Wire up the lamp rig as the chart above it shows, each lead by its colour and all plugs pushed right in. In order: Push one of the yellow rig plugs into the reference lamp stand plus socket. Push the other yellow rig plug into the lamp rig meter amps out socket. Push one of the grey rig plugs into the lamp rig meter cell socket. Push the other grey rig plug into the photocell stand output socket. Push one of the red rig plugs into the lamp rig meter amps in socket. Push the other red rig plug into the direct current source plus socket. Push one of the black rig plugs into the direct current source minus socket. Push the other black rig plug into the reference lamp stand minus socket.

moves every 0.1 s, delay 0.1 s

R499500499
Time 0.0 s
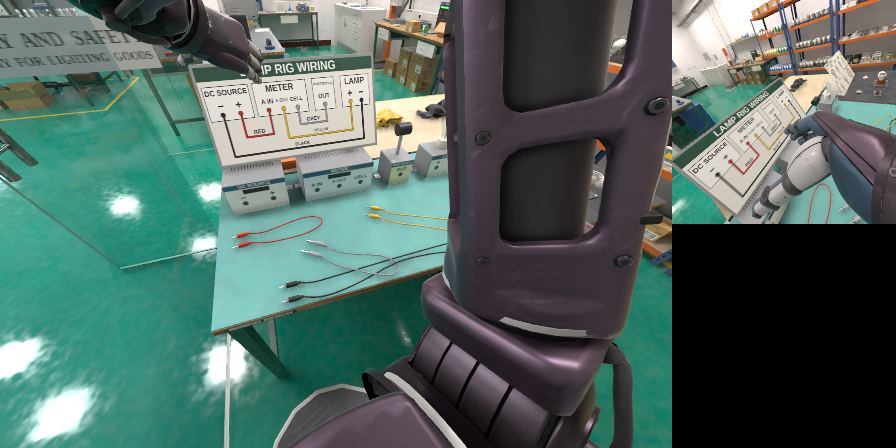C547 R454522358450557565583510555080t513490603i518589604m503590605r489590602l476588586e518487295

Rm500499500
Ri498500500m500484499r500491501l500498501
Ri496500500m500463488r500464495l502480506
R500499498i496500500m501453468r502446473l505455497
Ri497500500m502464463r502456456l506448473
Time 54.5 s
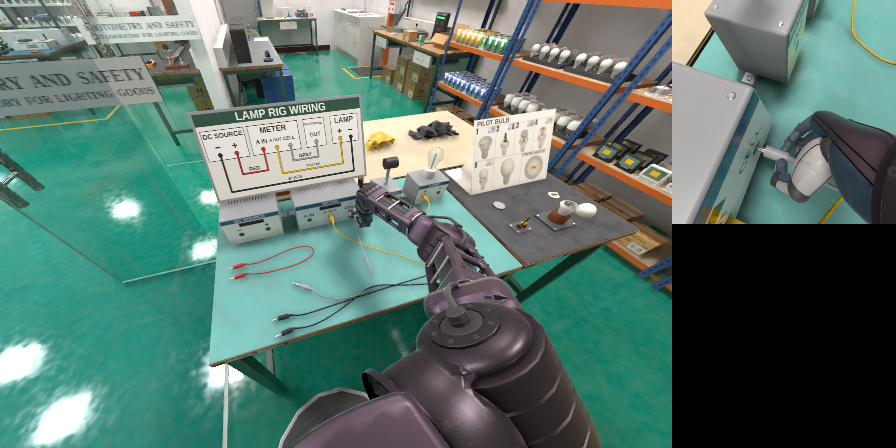C547 R516651397437571531577561518001t514529590i516548592m506537553r491536547l481535543e555593320

Rt500496500i499504500
Rt500496500i500504500
hold
Rt501500500i500502500m500499503r500500501l500500501
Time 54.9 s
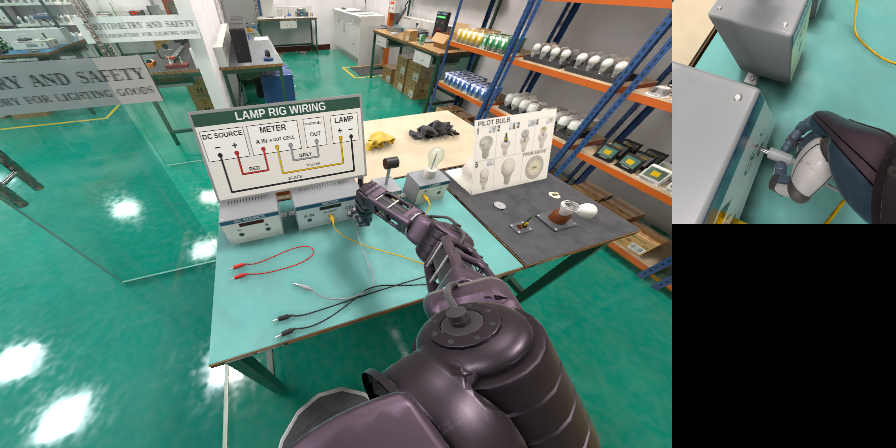C547 R515651397437571531577561518007t514525590i515551592m506537553r491536547l481535543e555593319

Rm500500505r500498505l501498505
R500499498i499501500m500500505r500499504l500499504
R501499496m500500505l501498503
R503500492503502500500t500500501m500500504r501498503l501499502
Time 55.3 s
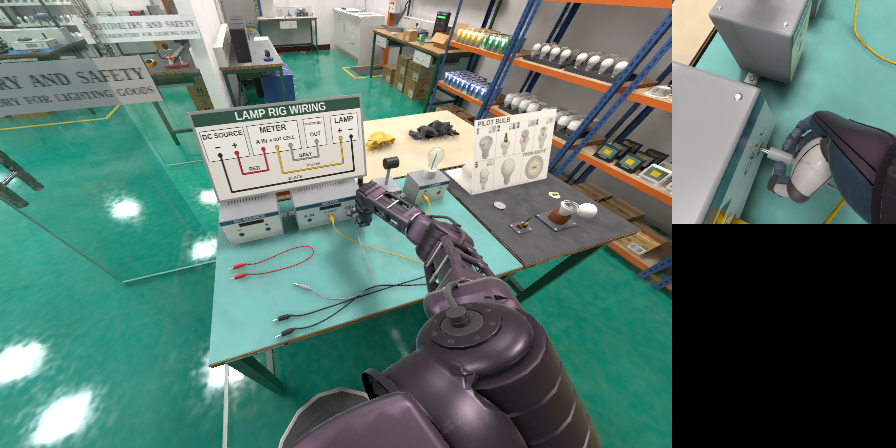C547 R515651397437571531577561518008t515525590i515553592m506537557r491534551l482533546e555593319

R505500487507506501500m499500504r501498503l501500503
R504500487508506502500t500505501i501495500r500500504l500500503
R502499492506504502500t500505500
Ri501495500l500500501
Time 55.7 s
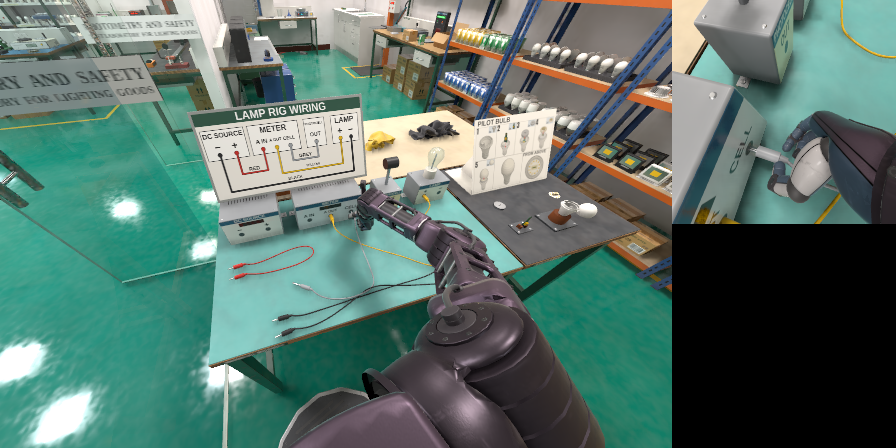C547 R517651394438568539577561518007t515525591i515553592m505537562r492533554l482533549e561594316

Ri501495500
R499499501t500502500i500495500
R498498502t500502500i500495499
R496498504t500499500i500499499
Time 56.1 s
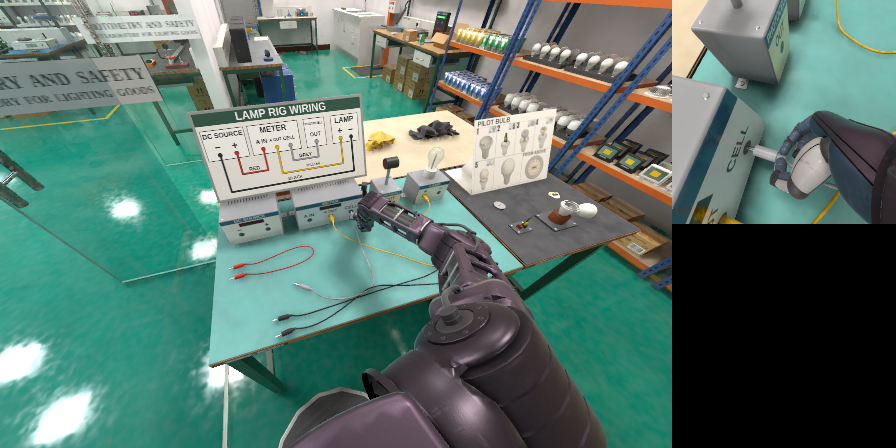C547 R517651393438566541577561518000t514530591i516547592m505537562r491534556l482533550e562594315

R495498506t501508495i502490494m500500499r500500499l500500499
R494498508500500500500t503516490i504483488m500500497r500500497l501500498
R494498510t504522485i505478483
R493498511m500500497l501500498
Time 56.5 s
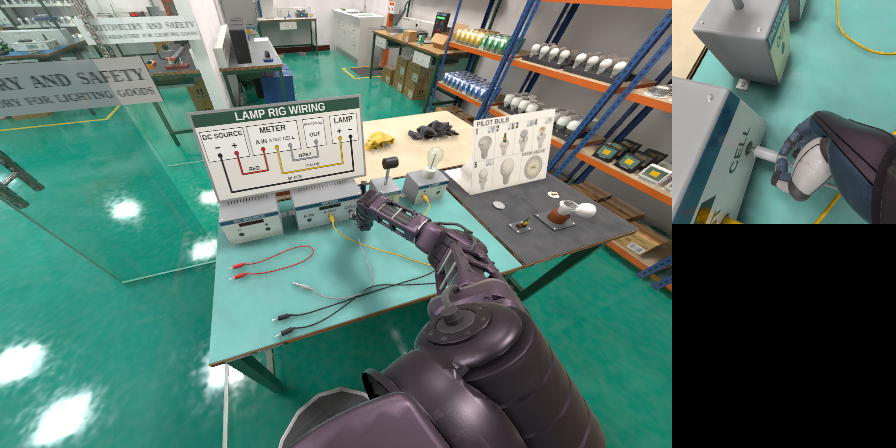C547 R516651395438567541577561517000t513530590i515547592m505537561r491534554l482533549e560595317

R493499511m500500497r500500498l501500498
R494499509r500500498
Rm500500497r500500498l500500498
hold
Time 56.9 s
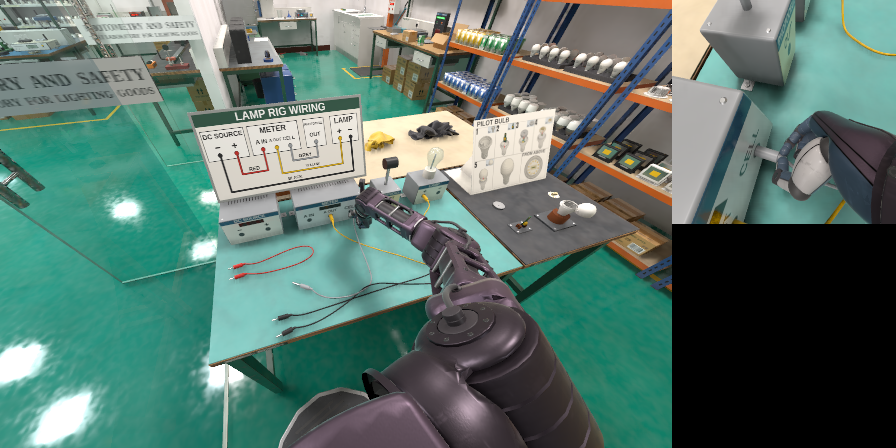C547 R515651397438567541577561517000t513531590i516546592m505537557r492534552l483533547e557595318

Rt504521485i505478483m500500498r500500498l500500498
Rm500500498r500500498
Ri505479483
R497499503t503515490i503485489m500500501r500500501l500500501
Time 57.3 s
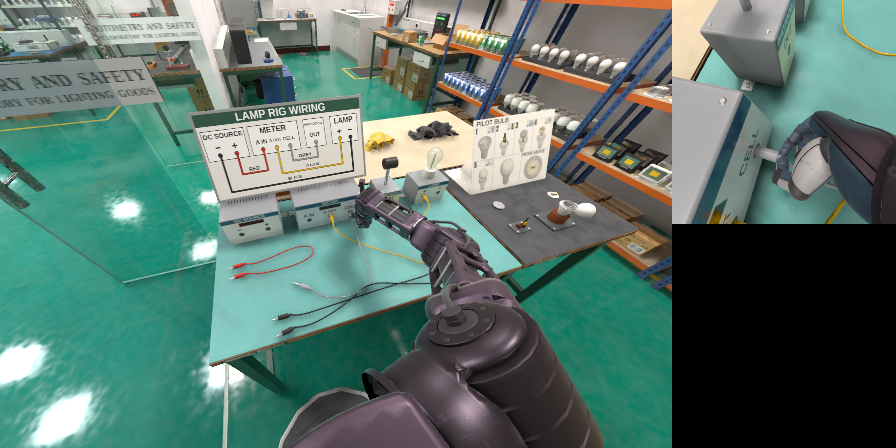C547 R515651398438567541577561517000t513531590i516546592m505537554r492534549l482533545e557595318

R499499499t502502497i501499496m500498503
Rt501492501i499510499m500500506r500501504l500500504
R499499499t500490502i498512500m500500505
R500498498t500488503i498512501m500501505r500500503
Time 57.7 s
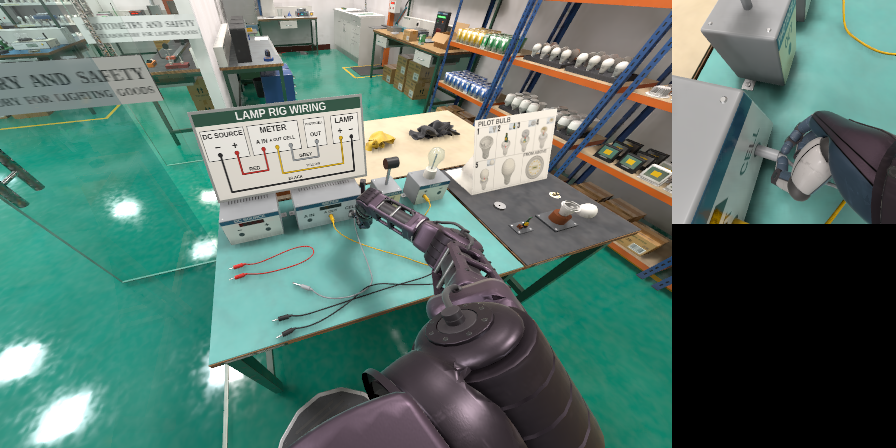C547 R516651396438567541577561518001t514529589i516550590m505536558r492534552l482533547e559595316

R502496497t500494501i499505501r500499502
R505492495t500499499i500501500r500500502l500500501
R509488492i500499500l500500501
R514483484r500500501
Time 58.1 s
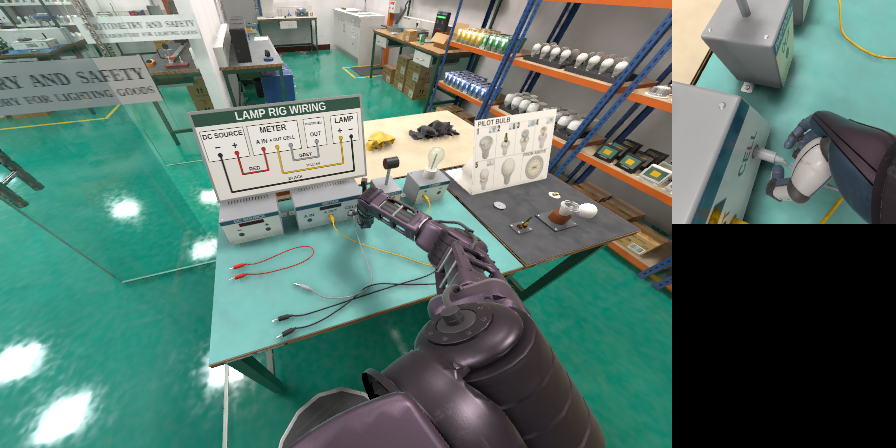C547 R517649395438566541577561518014t514521591i514558591m505537562r492534555l482533549e560594316

R517481478i500499500
R513486482
hold
hold
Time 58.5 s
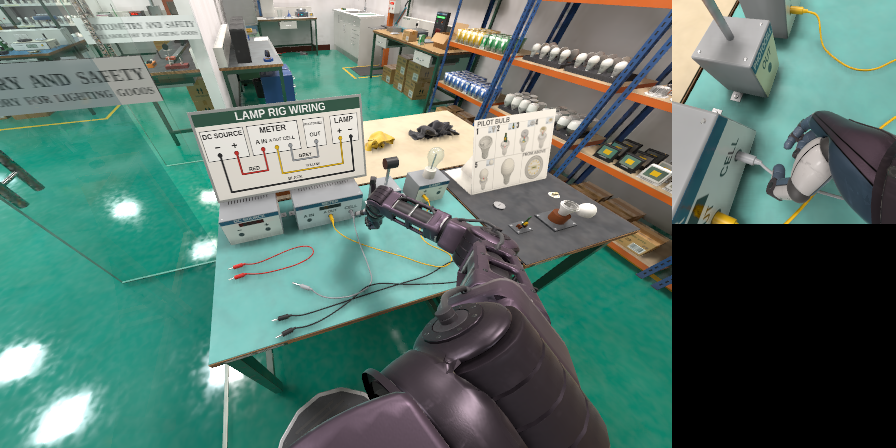C547 R522643389438566542577561518013t514522590i514557591m505537562r492534555l482533550e570589313

hold
hold
B497501504
B489503514
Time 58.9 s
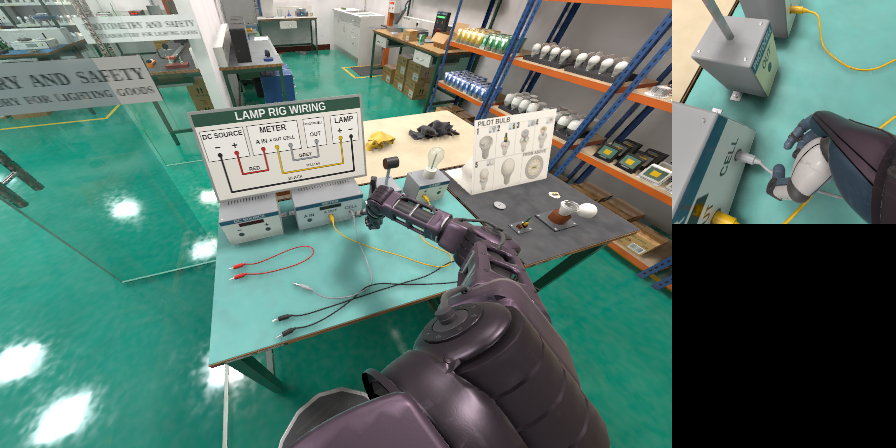C547 R523643389438567541577561518013t514522590i514557591m505537562r492534555l482533550e571589313

B477507529
B465510544
B455512557
B448514565
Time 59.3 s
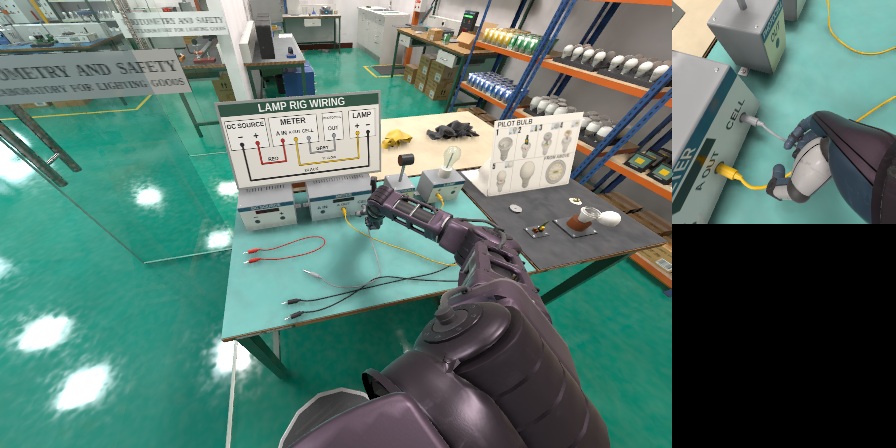C548 R523643388438567541577561518013t514522590i514557591m505537562r492534555l482533550e573589313

B443515572
B443514572
B444514571
B450513563
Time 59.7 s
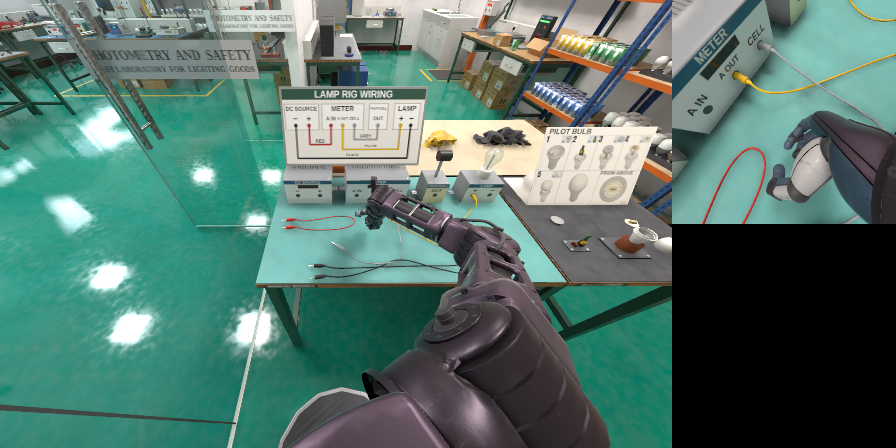C547 R523643389438567541577561518013t514522590i514557591m505537562r492534555l482533550e573589314

B457512554
B466509543
B477506529
B490503513
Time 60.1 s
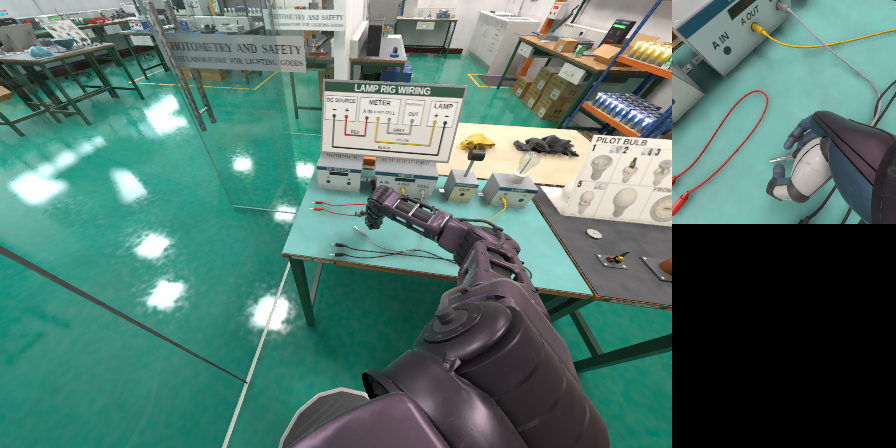C547 R523643390438566541577561518013t514522590i514557591m505537562r492534555l482533550e571589314

hold
hold
hold
hold
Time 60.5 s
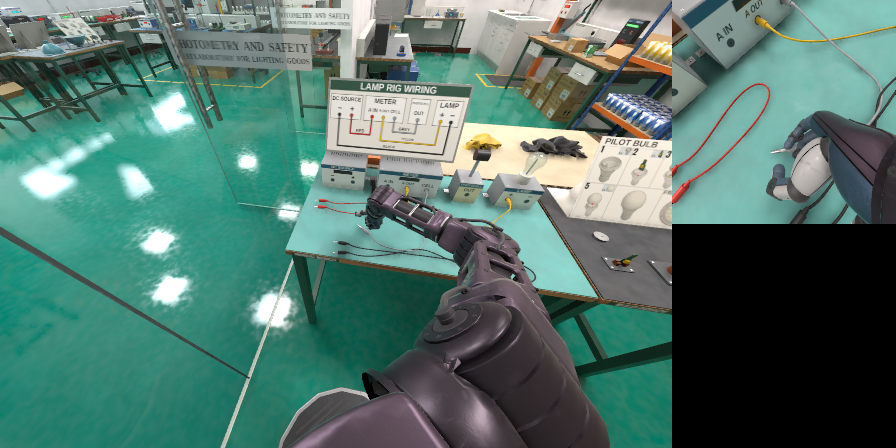C547 R523643389438567541577561518013t514522590i514557591m505537562r492534555l482533550e571589312

hold
hold
hold
R501496498501497496500
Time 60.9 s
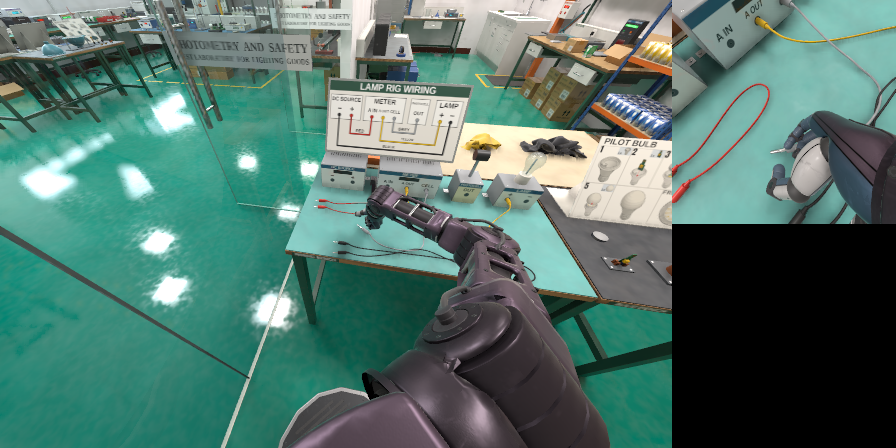C547 R523643389438566541577561518013t514522590i514557591m505537562r492534555l482533550e571589313

R504492496502494493500
R507491494503491489500
R508493493504489487500
R508496493505488485500
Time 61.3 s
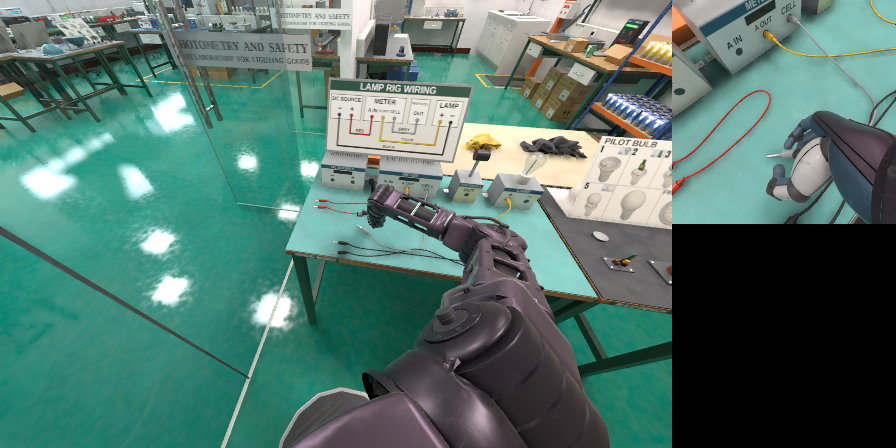C547 R525641388442572538581552526013t514522590i514557591m505537562r492534555l482533550e572587313

R508499493506488485500
R509502493506488486500
R509505492507488486500
R509507492508488486500
